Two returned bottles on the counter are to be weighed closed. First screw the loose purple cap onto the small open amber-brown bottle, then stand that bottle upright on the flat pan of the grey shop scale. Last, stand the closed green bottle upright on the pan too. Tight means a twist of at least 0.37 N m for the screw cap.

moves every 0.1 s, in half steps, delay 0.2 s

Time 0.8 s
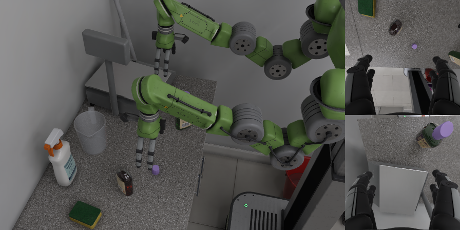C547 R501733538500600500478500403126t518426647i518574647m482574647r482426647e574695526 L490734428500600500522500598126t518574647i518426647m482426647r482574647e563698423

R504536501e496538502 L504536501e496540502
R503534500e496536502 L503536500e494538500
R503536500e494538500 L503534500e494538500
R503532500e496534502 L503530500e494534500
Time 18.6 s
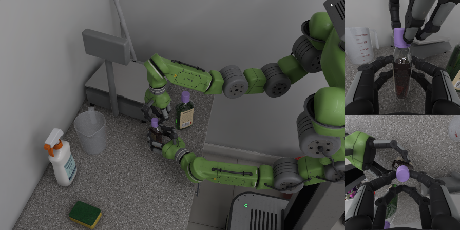C547 R494757483500600500411500546024t518482645i518521646m482505646r482495646e565722499 L492775479437512577578500563031t519522645i518475646m482476646r482523645e608758420

Rt500498500i500501500m500501499r500499499
Rt500494500i500505500m500506499r500494499
Rt500491501i500509500m500515500r500485500
R502498501t500493501i500509500m500517500r500483500
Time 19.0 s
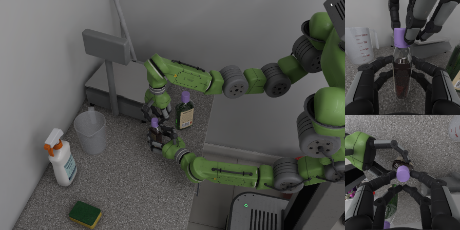C547 R494757483500600500411500546029t518479645i518524646m482508646r482492646e565723499 L492775479437512577578500563031t519522645i518475646m482476646r482523645e608758420

Rt500498501i500504501m500514501
R502498501500498500500t500501500i500499500r500492500
R500498503500482500500t500502500i500496500e500488500 Le497502500
R499498504500462500500i500495500
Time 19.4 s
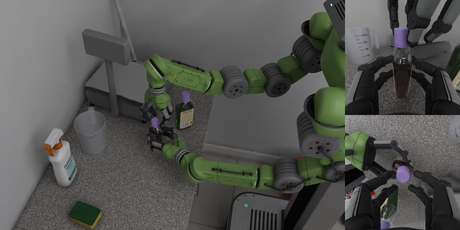C547 R494757483500600500411500545044t518472646i518532646m482524647r482476646e564722499 L492775479437512577578500563031t519522645i518475646m482476646r482523645e608758420

R493498505500436500500i500496500
R490498505500414500500
R487498502499404502500
R489498498499400502500
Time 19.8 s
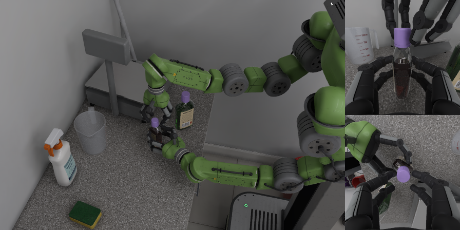C547 R493757484500600500400500510038t518474646i518527646m482526647r482474646e564718499 L492775479437512577578500563031t519522645i518475646m482476646r482523645e608758420

R490498496502400501500
R490498494502400501500
R492498491500402500500
R494498489500402500500
